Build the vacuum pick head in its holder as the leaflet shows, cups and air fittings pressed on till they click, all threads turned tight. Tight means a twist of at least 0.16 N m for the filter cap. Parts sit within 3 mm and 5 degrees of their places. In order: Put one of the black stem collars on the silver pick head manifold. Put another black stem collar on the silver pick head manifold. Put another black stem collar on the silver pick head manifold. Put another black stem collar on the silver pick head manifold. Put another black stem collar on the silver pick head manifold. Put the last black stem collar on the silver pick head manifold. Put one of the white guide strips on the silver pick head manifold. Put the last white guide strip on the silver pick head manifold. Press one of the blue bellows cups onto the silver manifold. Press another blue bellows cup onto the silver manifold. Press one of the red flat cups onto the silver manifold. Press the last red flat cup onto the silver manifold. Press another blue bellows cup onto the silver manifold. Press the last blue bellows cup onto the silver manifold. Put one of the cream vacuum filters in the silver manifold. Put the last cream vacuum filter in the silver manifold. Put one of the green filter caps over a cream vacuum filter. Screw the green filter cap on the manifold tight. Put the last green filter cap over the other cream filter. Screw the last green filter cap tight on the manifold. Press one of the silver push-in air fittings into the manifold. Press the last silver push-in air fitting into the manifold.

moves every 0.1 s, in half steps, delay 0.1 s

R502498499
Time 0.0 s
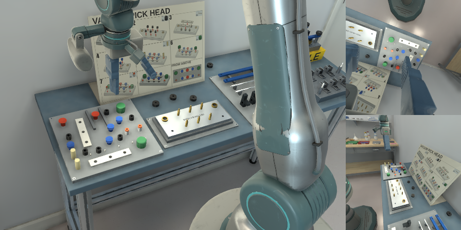C542 R483648428500600500414500449090e538531369

R502502499
R502510499e497514502
R503522498e498528501
R503534498e498540501
R502544499e496544505
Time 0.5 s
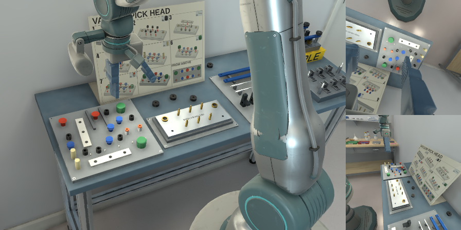C542 R483652428500600500414500449090e538534369

R502548499e495546506
R502544499e496544505
R502540499e498542504
R502538499e498542504
R502538499e497542502
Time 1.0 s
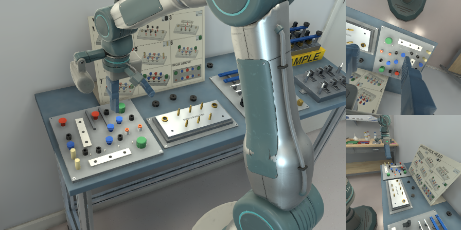C542 R483665428500600500414500449090e538545370

R502536499e498542501
R502538499e498542501
R502538499e498542501
R502536499e498542501
R502538499e498542501
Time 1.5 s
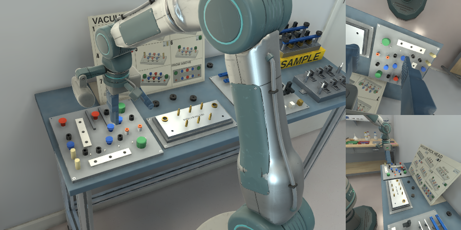C542 R483677428500600500414500449090e538559370

R502538499e498542501
R502538499e498542501
R502532499e500542500
R503522498e503536498
R503508498
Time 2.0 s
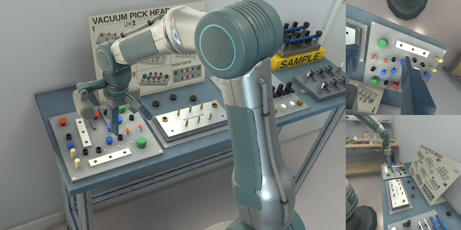C542 R483686428500600500414500449090e538568370

R502500499
hold
hold
hold
R502486499500500500460
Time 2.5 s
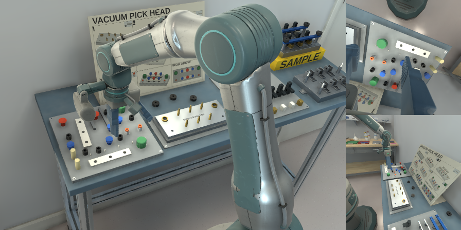C542 R483687428500600500414500449090e538570369

R502474503500500500460
R507468524500500503460
R512474548496502505460
R517490569496504508473
R516506582496504508500
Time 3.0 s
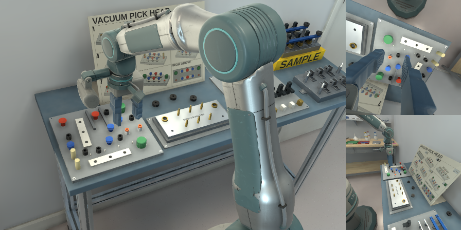C542 R485681437497600498413496451025e540571373

R518518585494504509500
R516528582495504511500
R515538570497504510500
R512542558497504510500
R508540539499502508500
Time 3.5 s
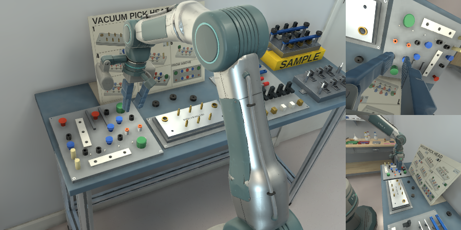C542 R489689457489599493412487454024e538578387

R505534521500502507500
R503524508
R501516502
R499510498500500500500
R500506497
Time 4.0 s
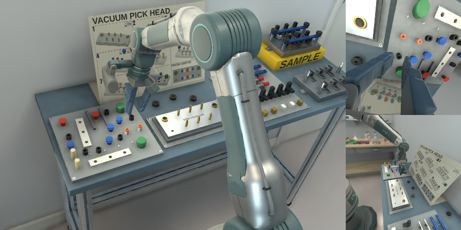C542 R490697461485598492412483455024e538583394

hold
hold
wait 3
R500496497
hold
R500496497
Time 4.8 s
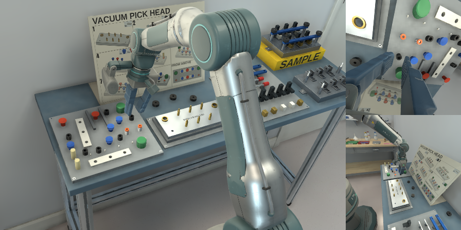C542 R490697461485598492412483455024e538583394

hold
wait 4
R500508497
R500520497
R499526498
R500524500
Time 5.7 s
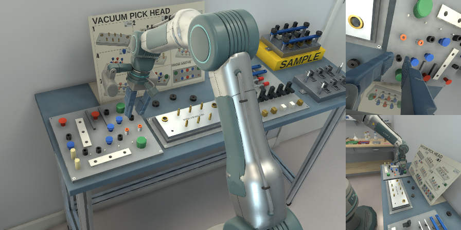C542 R489701461485598492412483455024e537585396

R502520499
R502516499
R502508499
R500504497
hold
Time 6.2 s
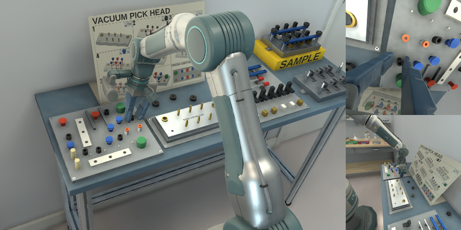C542 R489705461485598492412483455024e536586397

hold
R502498499500500500487
hold
hold
hold
hold
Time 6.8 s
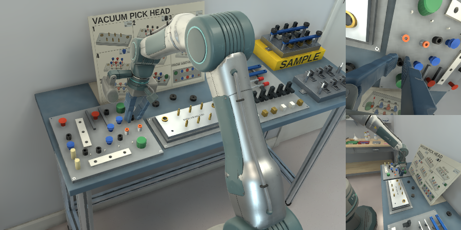C542 R489705461485598492412483455015e536586397

R500486497
R502472499500498500500
R510452497501490502500
R522442499501482502500
R543440502498472501500
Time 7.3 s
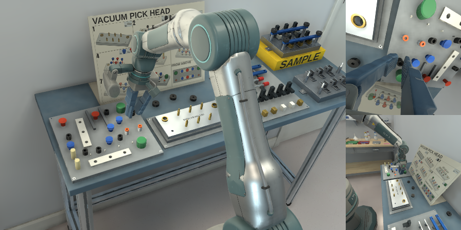C542 R492696461484598492416482449014e539583394

R559446505497462500500
R572456505497460500500
R578464506497460500500
R581474507498460501500
R582482506500460500500
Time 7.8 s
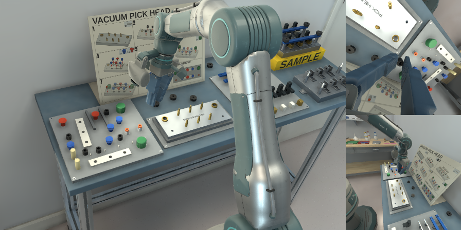C542 R511685463487598485441480422014e548579393

R582494506499460498500
R575502506499462498500
R559512505499468498500
R540516501499476498500
R520518501499486498500
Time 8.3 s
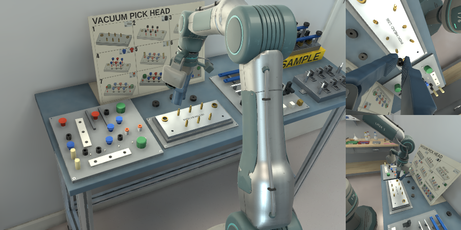C542 R529687465493598480468479407014e554580395

R506514498
R500508497
R500504497
hold
hold
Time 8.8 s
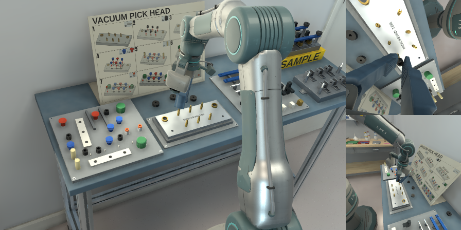C542 R530690465494598480470479407014e554581397

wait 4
R498504497
R496510498503502500500
R496512498
R498510497
R500512497
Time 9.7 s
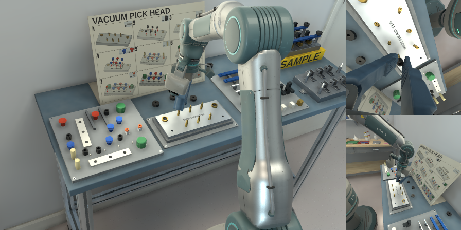C542 R529692465493598481469480407014e553581397

R500512497
R499516498
R499518498
hold
R500500497
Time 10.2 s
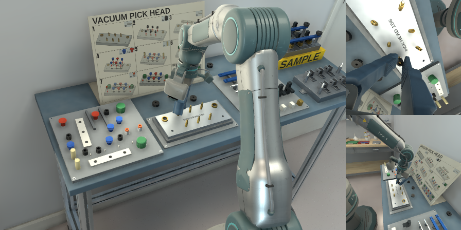C542 R529697465493598481469480407014e553583399

hold
hold
R499508498
R499516498
R499516498
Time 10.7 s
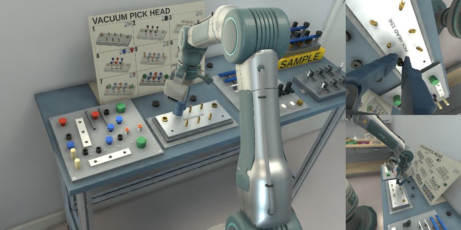C542 R529699465493598481469480407014e553583400

R500510497
R500504497
hold
hold
R499498498500500500510
hold
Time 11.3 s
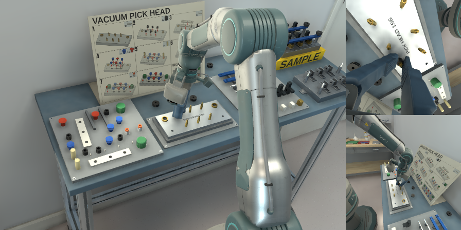C542 R529701465493598481469480407014e553584400

hold
R500498497
hold
R499494496
R499490496
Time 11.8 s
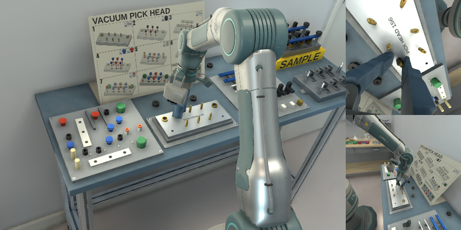C542 R529701465493598481469480407024e552584400

R499480496
R498470497
R491454494500496500500
R479444488500494500500
R452448477500492500500
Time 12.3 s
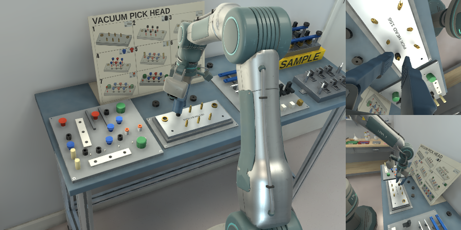C542 R528693464494598481471480406024e553582398

R426462469500490500500
R411476465502488499500
R410486463500488500500
R410492463500488500500
R410496463501490502500
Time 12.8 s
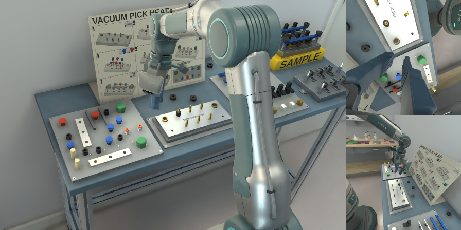C542 R504685455497598481482481404024e543579390

R410498463501490502500
R410500463500488500500
R410504463500488500500
R410506463500490503500
R413508463500490503500
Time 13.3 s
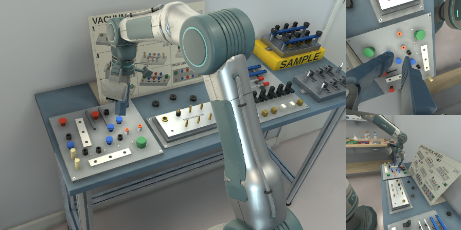C542 R482686446499598482491482402024e533581388

R411510465501488502500
R411512465501488502500
R414514465501490502500
R423518467501490502500
R433520471501490502500
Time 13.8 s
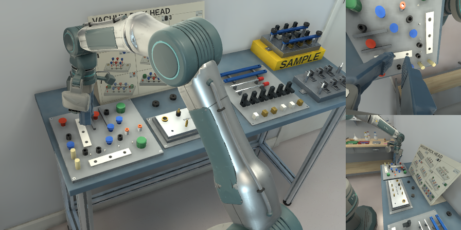C542 R457690437501598482501482402024e520587387

R451520479500490503500
R465518485500492503500
R483516493
R495512496
R502508499
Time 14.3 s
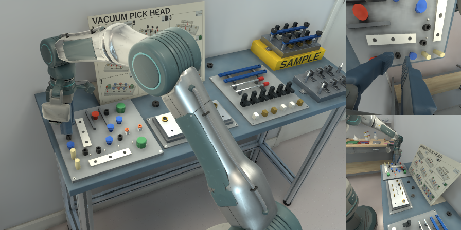C542 R446696433502598483508483402024e511593387

hold
R503500500
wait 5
R504498499
hold
R504496499
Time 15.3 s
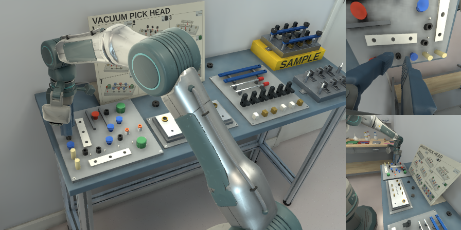C542 R446697433501598483508483402024e511594387

hold
hold
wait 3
R503508500
R503518500
R503524500
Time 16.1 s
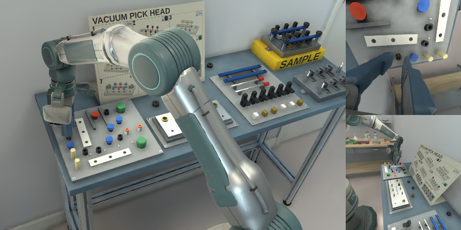C542 R447700433501598483508483402024e511594388

R503524500
R503518500
R503512500
R502508499
R502506499
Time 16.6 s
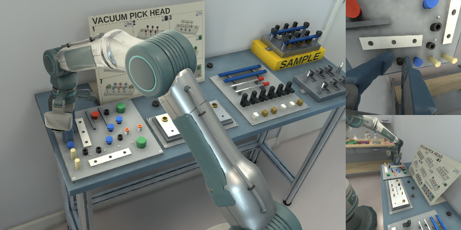C542 R447705433501598483508483402024e510596389

hold
hold
R504500499500500500487
hold
hold
hold
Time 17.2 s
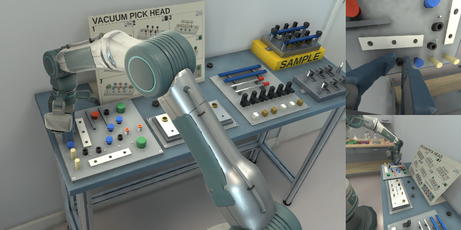C542 R446705433501599483508483402015e509597389

R503496498
R503486498
R504472499500500500495
R520458503500502500500
R537450508500506500500
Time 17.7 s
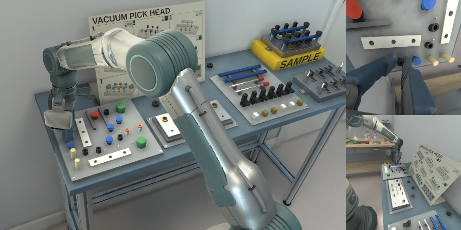C542 R448700434501598483507483402015e511594388

R561450513500508500500
R580458517499510498500
R592466519497512500500
R594472519497512500500
R597478520499510498500
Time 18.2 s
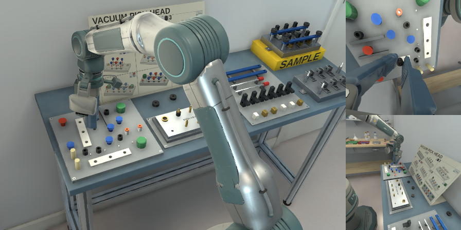C542 R469690438499598482497481402015e526583386

R597482520499510498500
R595484521499510498500
R595486521499510498500
R597490520499512498500
R597492520499512498500
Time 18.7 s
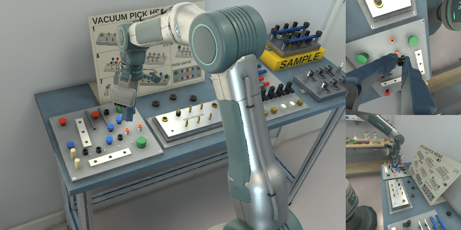C542 R492687443497598481488481403015e537578385

R597494520500510500500
R595494521502510499500
R596498518500512497500
R594500519499512498500
R586506518499510498500
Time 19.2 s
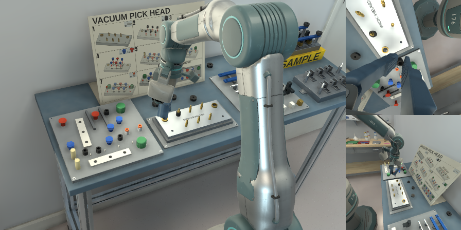C542 R521686450494598481477480405015e552574385

R575508516499510498500
R557512511499510498500
R541514506500506500500
R521514502
R508512501502502499500
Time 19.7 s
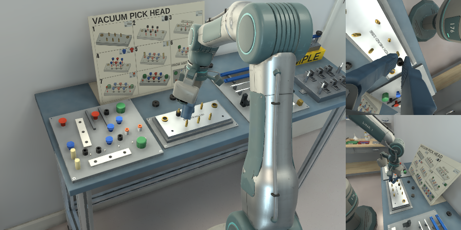C542 R535690453493598480470479407015e557574388

R502508499
R500504497
hold
hold
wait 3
R497498495
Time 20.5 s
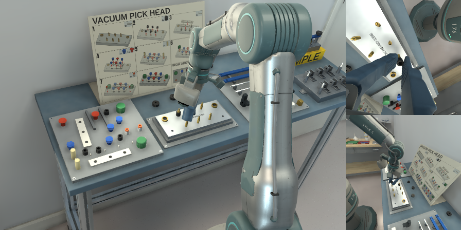C542 R536692453493598481470479407015e557575388

hold
R498496497
hold
R499498498
hold
hold
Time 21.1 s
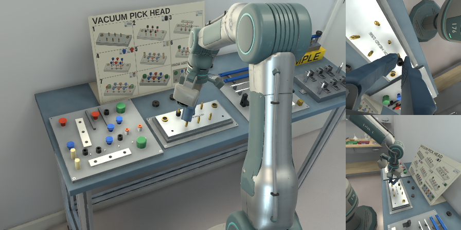C542 R535692453493598480470479407015e557575388

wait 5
R500502497
R502506496500498500500
R502510496
R500514497
R500518497
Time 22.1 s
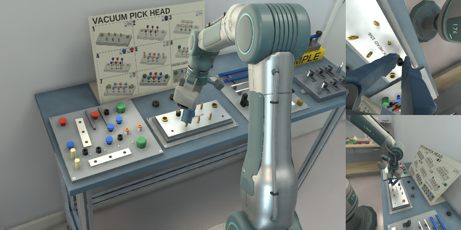C542 R535694453493598480470479407015e557575389

R499520496
R499512498
R499502498
hold
hold
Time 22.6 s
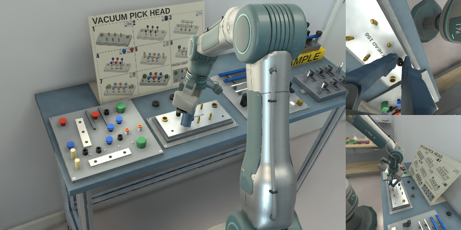C542 R535698452493598480470479407015e556576391

R499506498
R499514498
R500514497
R500510497
R500506497
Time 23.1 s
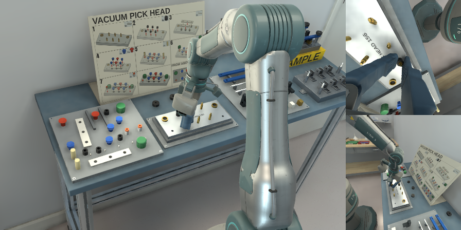C542 R535701452493598480470479407015e556578393

hold
hold
R499500498500500500510
R499500498500500500509
hold
hold
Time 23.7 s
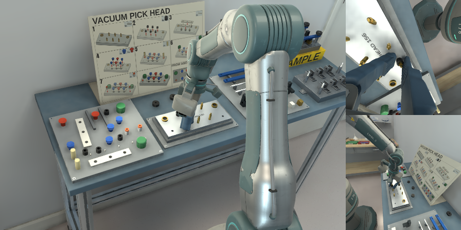C542 R535701452493598480470479407022e556578393

R500500500
R499496496
R499490496
R499480496
R498468497500502500500
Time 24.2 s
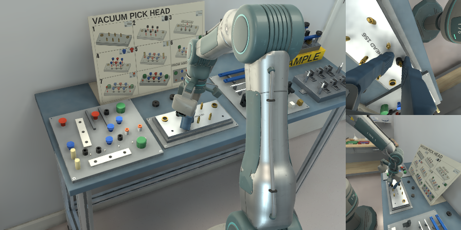C542 R535700452493598480470479407024e556577392

R492452496500516500500
R484442494502530499500
R463448489502546499500
R440460484500556500500
R428476482500562500500
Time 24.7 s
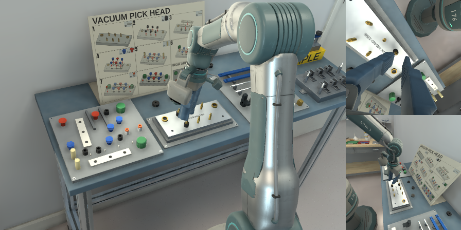C542 R529688451489598484446480418024e556572383

R425486480500562500500
R425494480502562499500
R425498480503562500500
R425504480501564502500
R426506481500564500500
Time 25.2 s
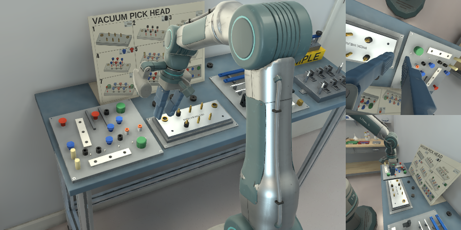C542 R509686446483598493409482462024e550570377

R427510483500562500500
R428514482501562502500
R431520482501562502500
R434524483500560500500
R449524487500552500500
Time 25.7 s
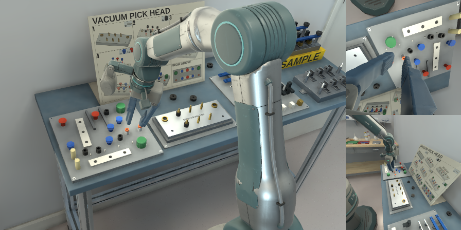C542 R491690442483598503403483514024e544571375

R467524491501538502500
R484520494501520502500
R495514496
R500508497
R502504499
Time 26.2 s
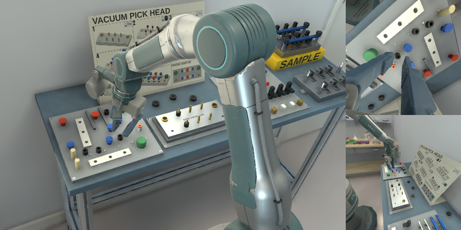C542 R482696440485599507411483542024e538573376

hold
hold
hold
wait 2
R504498499
hold
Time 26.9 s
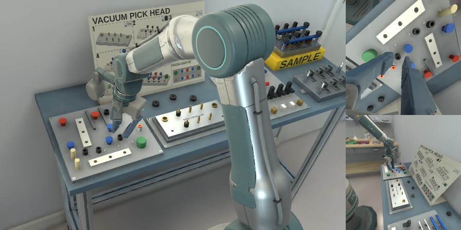C542 R482697440484598507411483542024e538573377

hold
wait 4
R502506499500502500500
R502516499
R502524496
R502526496
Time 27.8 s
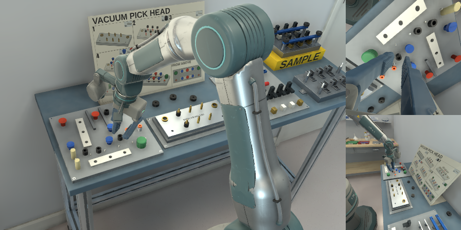C542 R482700440485599508411483543024e537574378

R502522499
R502514499
R502508499
R502504499
R502502499
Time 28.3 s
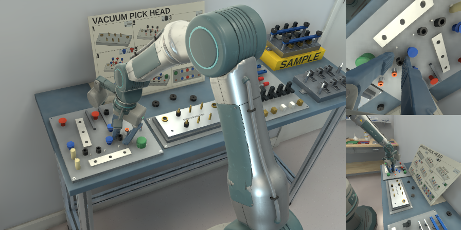C542 R482705440485599508411483543024e535576380

hold
hold
R502498499500500500490
R502498499500500500490
R502498499500500500487
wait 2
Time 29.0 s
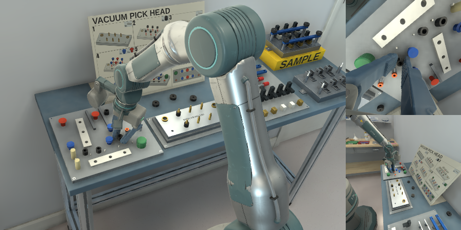C542 R482705440485599507411483543016e535576380

hold
R502496499500500500495
R502486499
R504470499
R513456505501498502500
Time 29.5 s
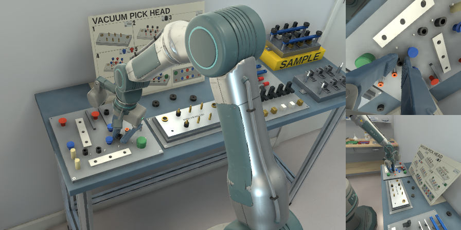C542 R482703440485599507411483543015e536575379

R528446515
R547448528500496500500
R563456537500496500500
R573466541500496500500
R576472545500496500500
